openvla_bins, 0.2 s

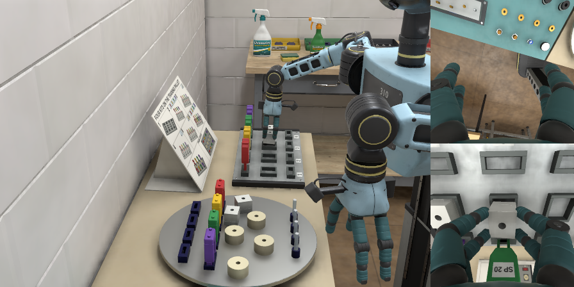R 204 -41 1943, -6 90 44, -11 43 -90, 33, tips 19 -24 130, 19 25 131, -19 25 131, -19 -24 131. L 227 168 838, 2 91 42, -16 -41 90, 112, tips 19 66 131, 19 -66 131, -19 -66 131, -19 66 131. Base. Camera 843, -2 -91 -42

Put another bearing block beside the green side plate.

128 131 129 128 127 127 40 128 128 128 128 128 128 128 128 128 128 128 128 128 128 128 128 128 128 255 128 128 128 128 128 128 128 128 128 128 128 128 128 128 128
